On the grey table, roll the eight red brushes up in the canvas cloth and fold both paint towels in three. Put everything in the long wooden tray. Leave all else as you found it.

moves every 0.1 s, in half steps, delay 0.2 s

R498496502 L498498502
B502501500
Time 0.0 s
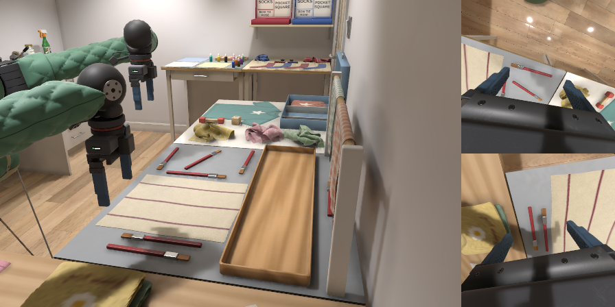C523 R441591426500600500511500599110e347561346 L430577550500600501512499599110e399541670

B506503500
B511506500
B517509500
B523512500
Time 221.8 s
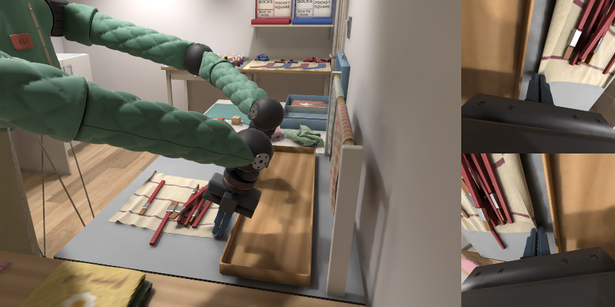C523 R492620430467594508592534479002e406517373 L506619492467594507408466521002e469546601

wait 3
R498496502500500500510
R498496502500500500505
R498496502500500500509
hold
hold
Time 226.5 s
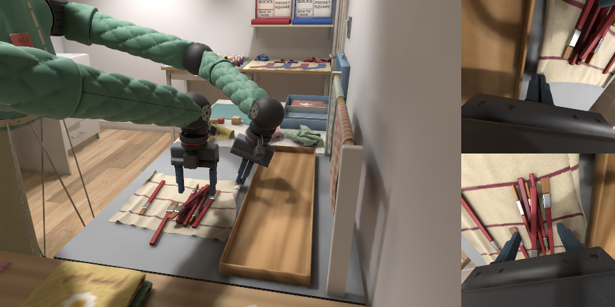C523 R478614465500600500598500480073e405513372 L506619492467594507408466520002e469546601

R498524502
R496526502
R498520502
R498514502
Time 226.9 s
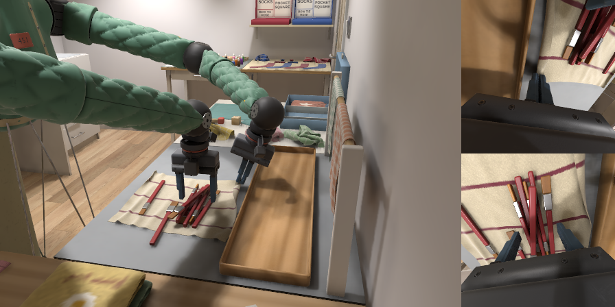C523 R478619465500600500598500480073e406516373 L506619492467594507408466520002e469545601

hold
hold
R498496502500500500497
hold
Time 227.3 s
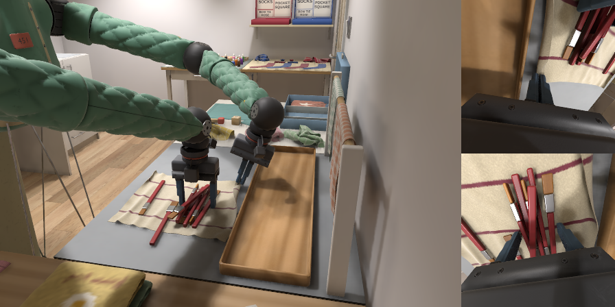C523 R478622465500600500598500480073e406517373 L506619492467594507408466520002e469545601

hold
R498498502500500500497
hold
R498496502
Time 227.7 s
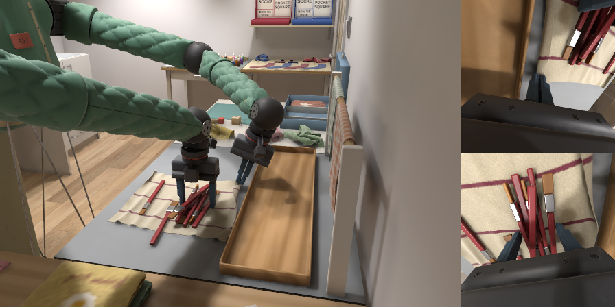C523 R478622465500600501598500480067e406517373 L506619492467594507408466520002e469545601

R498496502498500500497
R496496502
R496496502500500500497
hold
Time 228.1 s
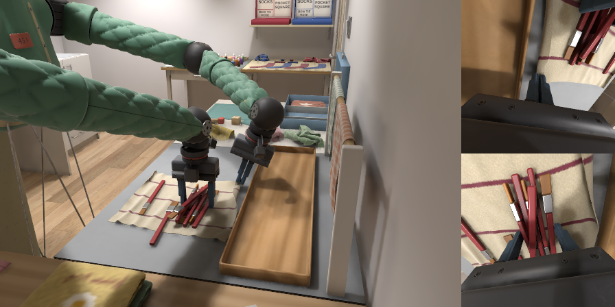C523 R478622465500600500598500480064e407517373 L506619492467594507408466520002e469545601

R498498502500500500497
hold
R498496504500500500497
R496496502
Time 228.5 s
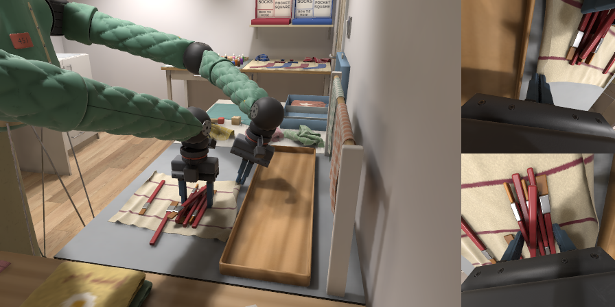C523 R478622465500600500598500480058e407517373 L506619492467594507408466520002e469545601

R496496502500500500497
hold
R498496502500500500497
hold
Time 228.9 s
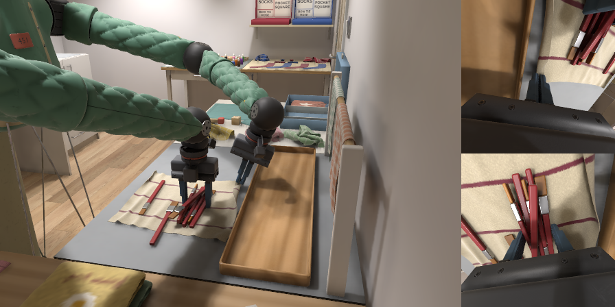C523 R478622465500600500598500480052e406517373 L506619492467594507408466520002e469545601

R498498502498500500497
hold
hold
hold
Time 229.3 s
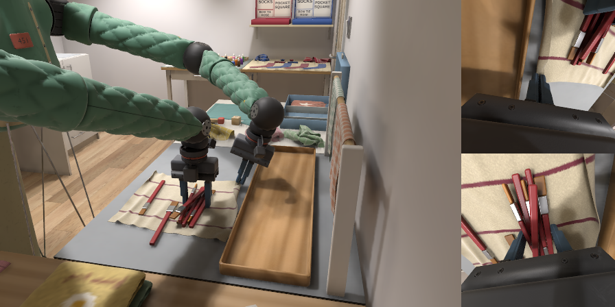C523 R478622465500600500598500480049e407517373 L506619492467594507408466520002e469545601

hold
hold
hold
hold
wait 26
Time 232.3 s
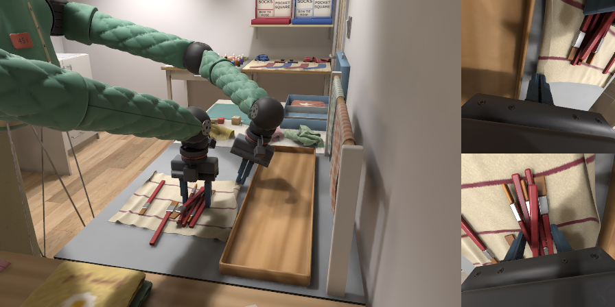C523 R478622465500600500598500480049e407517373 L506619492467594507408466520002e469545601

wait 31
R498496504500500498497
hold
R498494506500500500500
R498494508
R500494510
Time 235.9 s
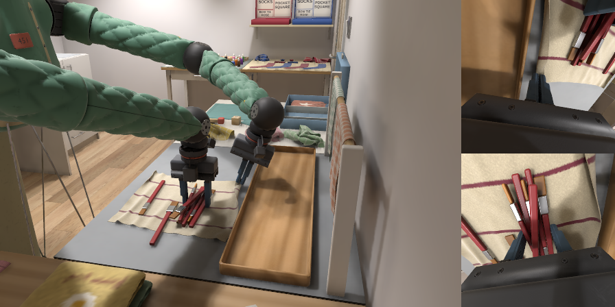C523 R478622465500600500598500480049e407517373 L506619492467594507408466520002e469545601

R500496512
R502496514
R500496514
R500498508
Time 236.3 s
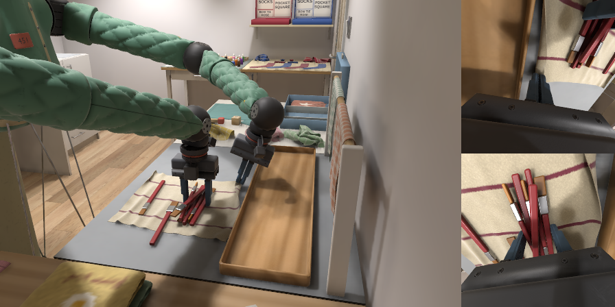C523 R478622467500600500598500480049e408517374 L506619492467594507408466520002e469545601

R498500504500500500503
hold
R498496502500500500506
hold
